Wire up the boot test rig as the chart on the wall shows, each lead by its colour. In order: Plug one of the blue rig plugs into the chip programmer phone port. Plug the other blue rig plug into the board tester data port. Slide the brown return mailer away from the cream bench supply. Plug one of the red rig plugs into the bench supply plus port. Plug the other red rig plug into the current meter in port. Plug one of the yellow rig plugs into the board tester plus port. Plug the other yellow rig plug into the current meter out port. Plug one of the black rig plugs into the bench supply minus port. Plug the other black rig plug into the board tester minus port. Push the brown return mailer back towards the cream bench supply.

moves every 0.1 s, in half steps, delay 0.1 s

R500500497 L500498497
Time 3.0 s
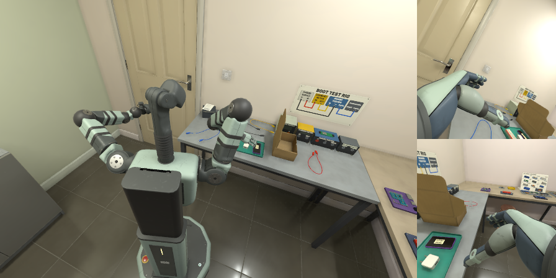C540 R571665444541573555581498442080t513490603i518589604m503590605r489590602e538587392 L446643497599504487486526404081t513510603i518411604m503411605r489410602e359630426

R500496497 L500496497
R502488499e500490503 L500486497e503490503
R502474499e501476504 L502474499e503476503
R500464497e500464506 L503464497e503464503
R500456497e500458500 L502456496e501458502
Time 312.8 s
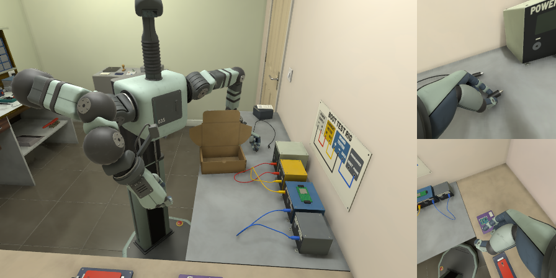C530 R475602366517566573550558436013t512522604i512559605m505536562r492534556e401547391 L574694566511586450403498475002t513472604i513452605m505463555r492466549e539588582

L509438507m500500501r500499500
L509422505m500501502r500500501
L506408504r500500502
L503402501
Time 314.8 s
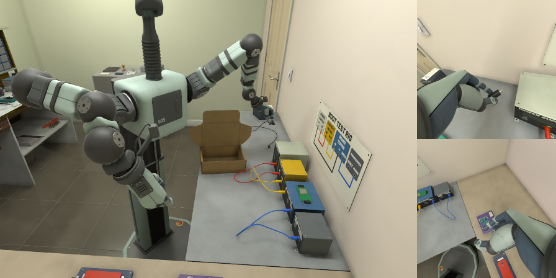C530 R475602366517566573550558436013t512522604i512559605m505536562r492534556e400547391 L586643549535585461436491424002t513472605i514451606m505463557r492465551e544543513

L488538464495462504500
L476554467496462502500
L465570467496460502500
L459578467494460502500
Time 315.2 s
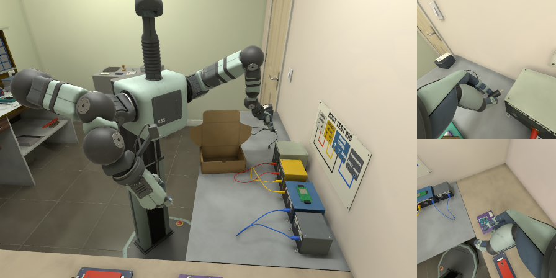C530 R475602366517566573550558436013t512522604i512559605m505536562r492534556e400547391 L583652541542585469459487410002t513472605i514451606m505463557r492465551e541556490

L454584467494462500500e469596409
L457582468494464500500e465590426
L463578472496468502500e470576447
L475568480496472502500e489552479
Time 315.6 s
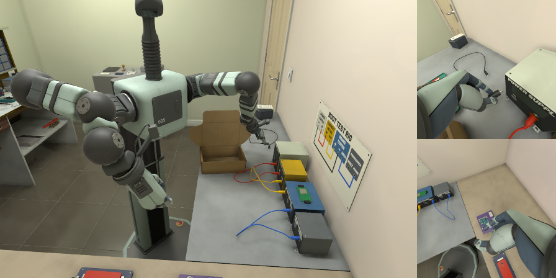C530 R475603365517566573550558436013t512522604i512559605m505536562r492534556e400547391 L575669534548585478483484403002t513472605i514451606m505463557r492465551e535575475

L485556489497482499500e509532501
L494542496497490499500
L500526500
L503516501
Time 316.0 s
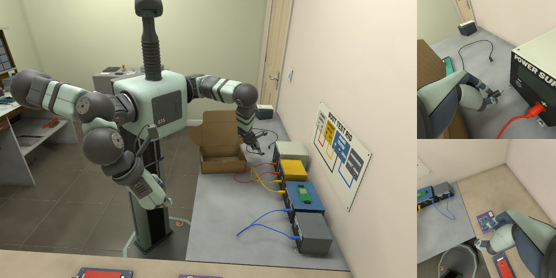C530 R475602366517566573550558436013t512522604i512559605m505536562r492534556e400547391 L572680532551584482494482402002t513472605i514451606m505463557r492465551e536581475

hold
hold
hold
hold
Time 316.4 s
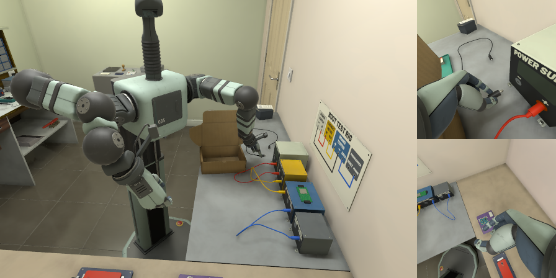C530 R475602365517566573550558436013t512522604i512559605m505536562r492534556e400547391 L573681532550584482494482402002t513472605i514451606m505463557r492465551e536582475

hold
hold
hold
L501500502
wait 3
L510506504500498500500
L522512506
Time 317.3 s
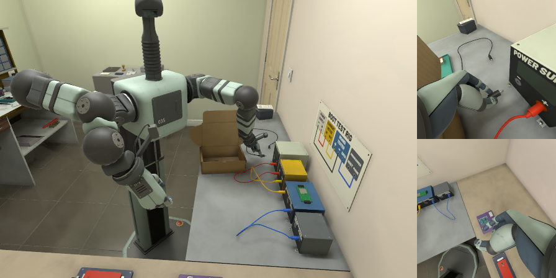C530 R475602365517566573550558436013t512522604i512559605m505536562r492534556e400547391 L573682532551584482495482402002t513472605i514451606m505463557r492465551e537582475

L533516506501498502500
L537516507
L532510504
L520504503
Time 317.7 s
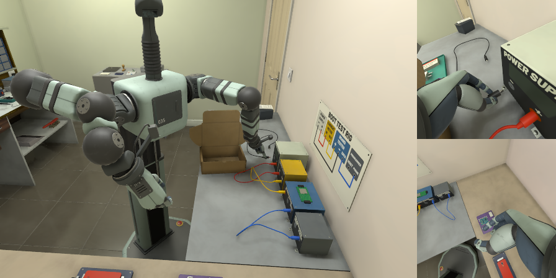C530 R475602365517566573550558436013t512522604i512559605m505536562r492534556e400547391 L580685532550585483496483402002t513472605i514451606m505463557r492465551e540583478

L510500503
L503498501
hold
hold
hold
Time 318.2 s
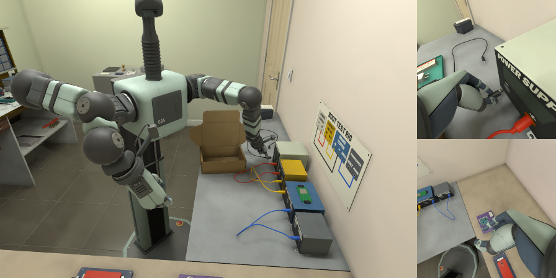C530 R475602365517566573550558436013t512522604i512559605m505536562r492534556e400547391 L582685532550585483496483402002t513472605i514451606m505463557r492465551e541583479

L503500503t500493498i500506498
L507500501499502498500t501492498i501507498m500500499r500500499
L510498503t501492497
L510498503499502498500m500499498r500500498
L512498502i501508498
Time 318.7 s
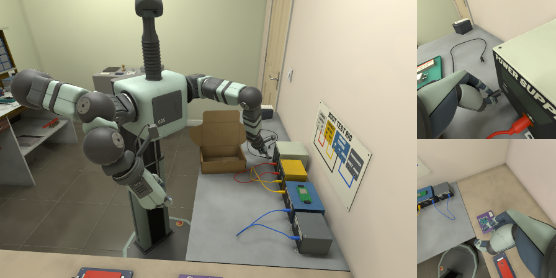C530 R475602365517566573550558436013t512522604i512559605m505536562r492534556e400547391 L583684532551584483495483402002t513471604i514450606m505463556r492465550e541583479

L511500500
L510500498
L508500499
Lt501492498i501510497r500499500
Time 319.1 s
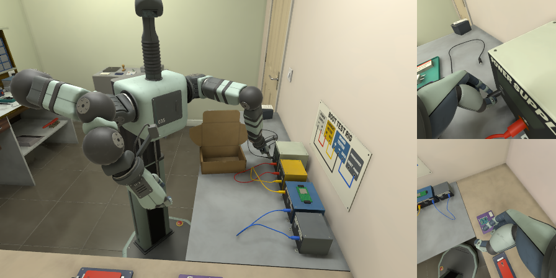C530 R475602366517566573550558436013t512522604i512559605m505536562r492534556e400547391 L585685532551584482495483402002t513471604i513450606m505462555r492465549e542583480

L504500500499500498500t502491498i502512496m500500499r500499499
Lt502489497i502513495
Lt503488496i502514495m500500498
Lt503485495i502516494m500500499
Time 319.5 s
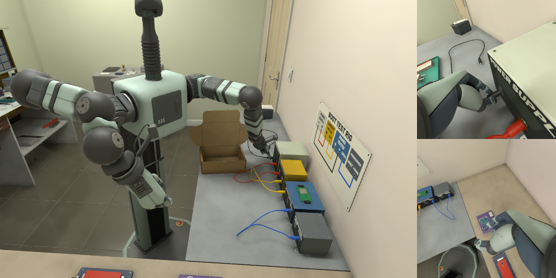C530 R475602365517566573550558436013t512522604i512559605m505536562r492534556e400547391 L585685532551584482495483402002t512471604i513451606m505462554r492464548e542584480

L506500498t504477490i504523489
L511500495t505473487i506527485
L515500494i506528485
L517500493r500500499
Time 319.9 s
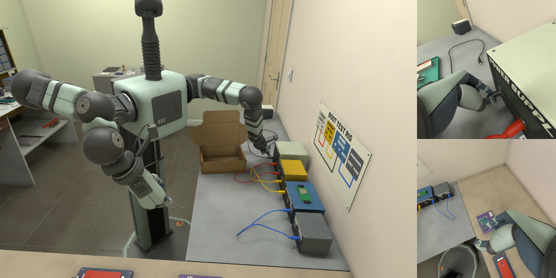C530 R475602366517566573550558436013t512522604i512559605m505536562r492534556e400547391 L586685532551584483495483402000t512469604i513451606m505462553r492464548e542583480

L519502492
L520504492
L522504491
hold
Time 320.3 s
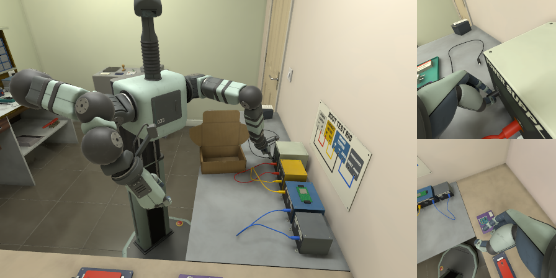C530 R474602366517566573550558436013t512522604i512559605m505536562r492534556e400547391 L587685531551585483496483402000t511469604i513450606m505462553r492464547e542583481

hold
hold
L502502499t505478490i506527487
L490500506t504482493i504523490
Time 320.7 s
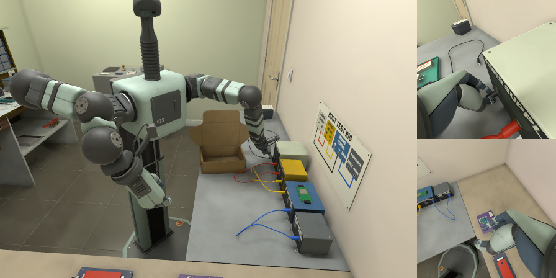C530 R474602366517566573550558436013t512522604i512559605m505536562r492534556e401547391 L587684531551585483496483402000t511468603i513450606m505462553r492464547e542583480

L490500506t503485495i504520492
Lt502487496i503517494
Lt501488496i503514495
Lt500489496i502513495
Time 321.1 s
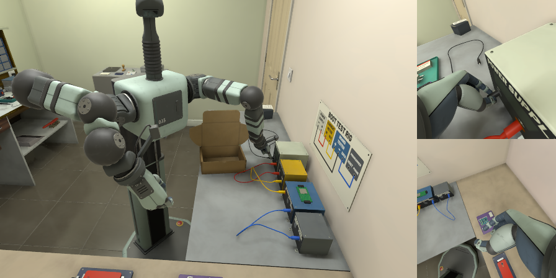C530 R475603365517566573550558436013t512522604i512559605m505536562r492534556e400547391 L586684532551584482495483402001t512470604i513451606m505462553r492464547e542583480

L496500502t500486495i502515494
L500502500t501478490i503523489m500500501r500500501e495504493
L504502498t503471486i506529485
L507500497i506529484m500500499
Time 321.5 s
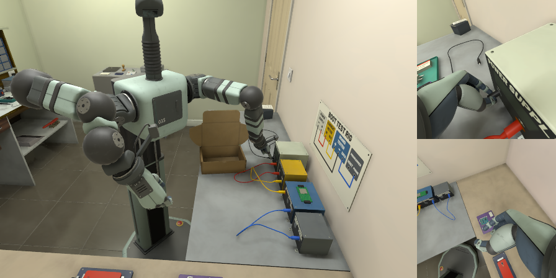C530 R475602366517566573550558436013t512522604i512559605m505536562r492534556e400547391 L586684532551584482495483402001t512470604i514451606m505462553r492464547e541584480

L512500497t503472486m500500499
L514502497r500500499
L517502495
L517502495
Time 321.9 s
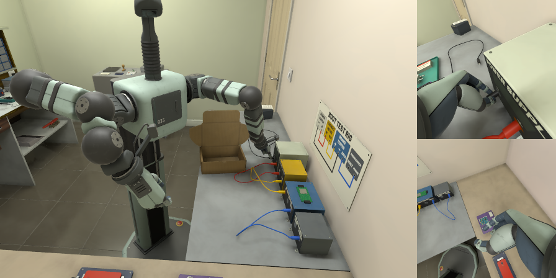C530 R474602366517566573550558436013t512522604i512559605m505536562r492534556e400547391 L587684532551584483495483402000t511469604i513451606m505462553r492464547e542583480

L517502495
hold
hold
hold
L518498497
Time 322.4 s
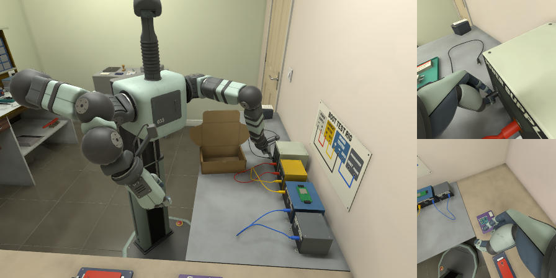C530 R474602366517566573550558436013t512522604i512559605m505536562r492534556e401547391 L587684531550585483496483402000t510469604i513450606m505462553r492464547e542583480

L520496496
L520496496
L520498496
hold
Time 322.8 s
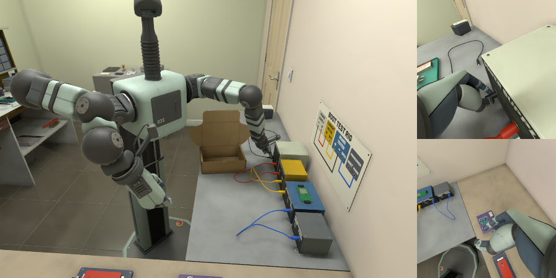C530 R475602366517566573550558436013t512522604i512559605m505536562r492534556e401547391 L588684532550585483496483402000t507468603i513451606m505462553r492464547e542583481

Lt510474487
L516502496
hold
L512502497t510477490i505526487
L502502499t510482493i504522491
L496504502t509485495i503518493
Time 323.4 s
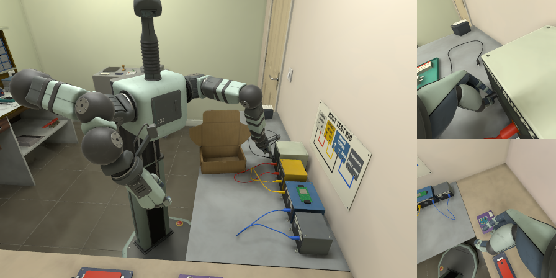C530 R475602365517566573550558436013t512522604i512559605m505536562r492534556e401547391 L588683532551584483495483402000t508468603i513451606m505462553r492464547e542583481

L496504502t508488496i502515494
L498502501t505489496i502513495
Lt504490497i502512496
Lt504491497i502511496
Lt502494498i501507498
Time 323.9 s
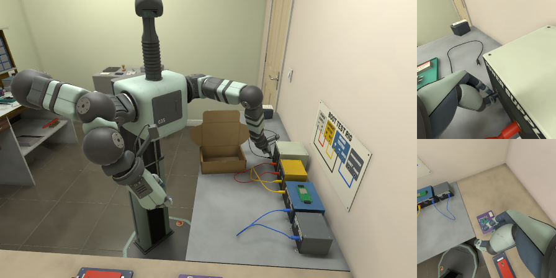C530 R475602365517566573550558436013t512522604i512559605m505536562r492534556e400547391 L587684532551584482495483402000t512469604i513450606m505462553r492464547e542583480

Lt500498500i500502500
Lt499500500i499500500
Lt500501500i500500499
Li500500499
Lt500501500i500499500
Lt500504500i500497500
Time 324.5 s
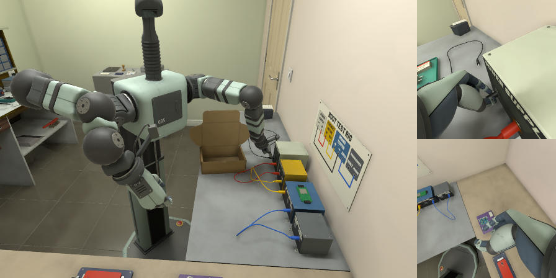C530 R475602365517566573550558436013t512522604i512559605m505536562r492534556e400547391 L588684532551584482494483402003t512471604i513449606m505462553r492464547e542583480

Lt500509500i499492499m500501504r500501503
Lt501510500i500492499r500502505
Lt501505500i500495499m500501506r500502506
Li500499500m500500505r500501505
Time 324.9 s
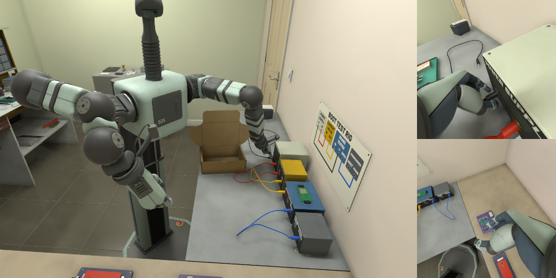C530 R475602365517566573550558436013t512522604i512559605m505536562r492534556e400547391 L587684531551584482495482402015t512480604i513441605m505464557r492466551e542583480

Li500501500m500500505r500500504
Lm500500502
Li500501500m500500502
L499498503r500500501
L494492502
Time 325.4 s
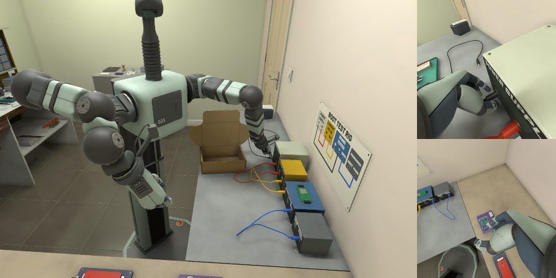C530 R475602365517566573550558436013t512522604i512559605m505536562r492534556e400547391 L587684532551584482495483402014t512479604i513442605m505464561r492466555e542583480

L491480504
L486464503
L484448502
L484428502e477436492
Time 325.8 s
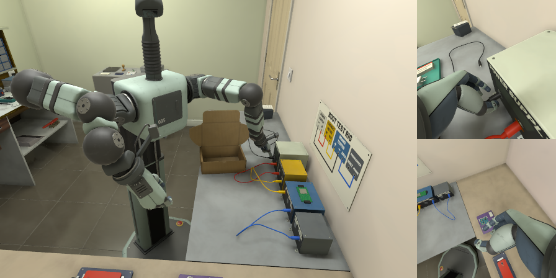C530 R475602365517566573550558436013t512522604i512559605m505536562r492534556e400547391 L585679532551584482495482402014t512479604i513442605m505464562r492466556e540576480

L486412503
L493402503
L497396503500502500500
L502400506500504500500
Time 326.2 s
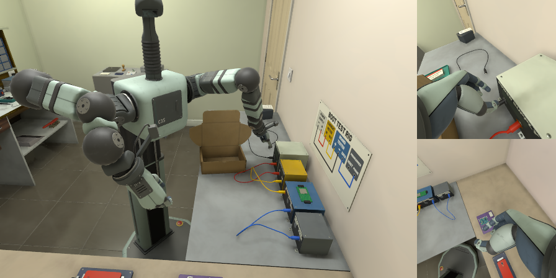C530 R475602365517566573550558436013t512522604i512559605m505536562r492534556e400547391 L583660532551584482494482402014t512479604i513442605m505464562r492466556e533558480

L507412512502508499500
L513434521502516499500
L519458527502524499500
L527478534502530499500
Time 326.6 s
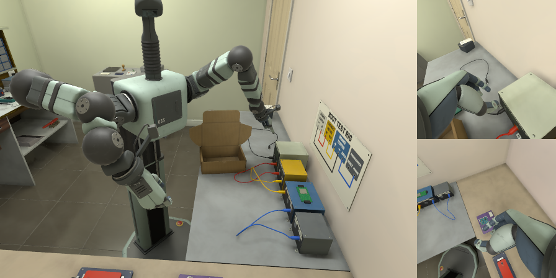C530 R475602365517566573550558436013t512522604i512559605m505536562r492534556e400547391 L584644534550584479486483402013t512479604i513442605m505464562r492466556e530545487

L530492542502536499500e539490560
L531498544503538497500e546494570
L530498546503538497500e544492582
L529498544504538498500e539492590
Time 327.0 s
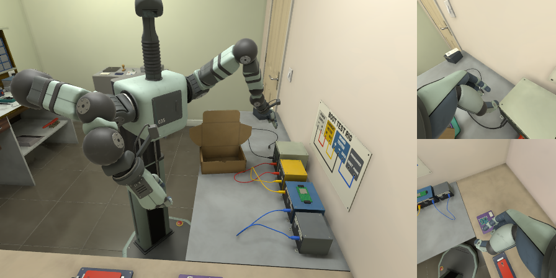C530 R475602365517566573550558436013t512522604i512559605m505536562r492534556e400547391 L591642542544584468462485409013t512479604i513442605m505464562r492466556e538542502

L529500544504540498500
L530498542504540498500
L530498542504540498500
L530498542504538498500
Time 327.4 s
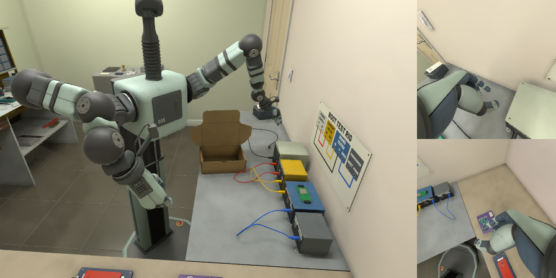C530 R475602366517566573550558436013t512522604i512559605m505536562r492534556e400547391 L597642550535584459438488422013t512479604i513442605m505464562r492466556e544542522

L530500542504538498500
L530500542504540498500
L525504541503540497500
L517514541503538497500
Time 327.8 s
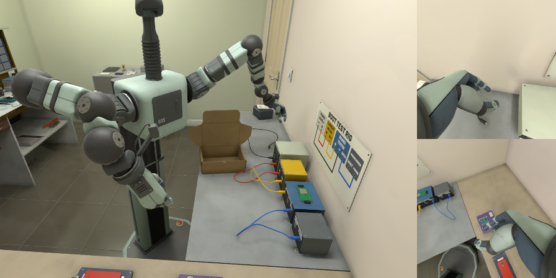C530 R475602366517566573550558436013t512522604i512559605m505536562r492534556e400547391 L603642558523585453419490442013t512479604i513442605m505464562r492466556e548547538

L508528542503538497500
L498544542503538497500
L489556543501538497500
L485562543501538497500
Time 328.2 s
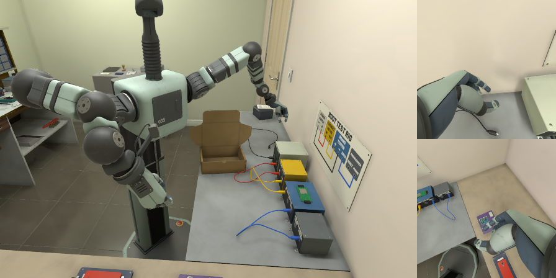C530 R475602366517566573550558436013t512522604i512559605m505536562r492534556e400547391 L604650566511586450406493467013t512479604i513442605m505464562r492466556e550559554

L482568542500540496500
L480570541500540496500
L480570541500538496500
L482568540501536497500
